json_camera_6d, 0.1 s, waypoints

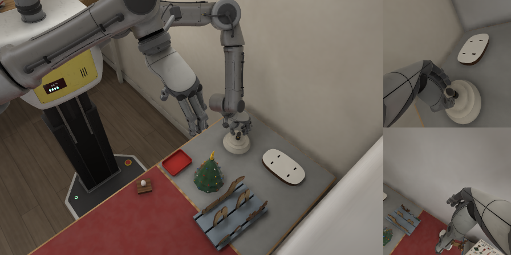R -19 -41 621, -2 62 78, 67 59 -45, 104, tips 9 -10 133, 25 112 135, 7 113 135, -11 113 131. L 222 24 1291, -2 62 79, -98 14 -14, 33, tips 15 -26 134, 25 -75 135, 6 -76 135, -11 -76 132. Base. Camera 1111, 2 -62 -78
{"right": {"position": [-0.019, -0.041, 0.621], "rotation": [0.742, -0.515, 0.429, 0.670, 0.592, -0.448], "gripper": 0.104, "thumb": [0.009, -0.010, 0.133], "index": [0.025, 0.112, 0.135], "middle": [0.007, 0.113, 0.135], "ring": [-0.011, 0.113, 0.131]}, "left": {"position": [0.222, 0.024, 1.291], "rotation": [0.194, 0.773, -0.604, -0.981, 0.139, -0.138], "gripper": 0.033, "thumb": [0.015, -0.026, 0.134], "index": [0.025, -0.075, 0.135], "middle": [0.006, -0.076, 0.135], "ring": [-0.011, -0.076, 0.132]}, "base": [0.000, 0.000, 0.000]}

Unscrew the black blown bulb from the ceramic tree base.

{"right": {"position": [-0.019, -0.042, 0.621], "rotation": [0.742, -0.515, 0.429, 0.670, 0.591, -0.449], "gripper": 0.104, "thumb": [0.009, -0.010, 0.133], "index": [0.025, 0.112, 0.135], "middle": [0.007, 0.113, 0.135], "ring": [-0.011, 0.113, 0.131]}, "left": {"position": [0.222, 0.027, 1.295], "rotation": [0.195, 0.772, -0.605, -0.981, 0.139, -0.138], "gripper": 0.024, "thumb": [0.016, -0.035, 0.132], "index": [0.025, -0.071, 0.134], "middle": [0.006, -0.074, 0.134], "ring": [-0.011, -0.073, 0.132]}, "base": [0.000, 0.000, 0.001]}
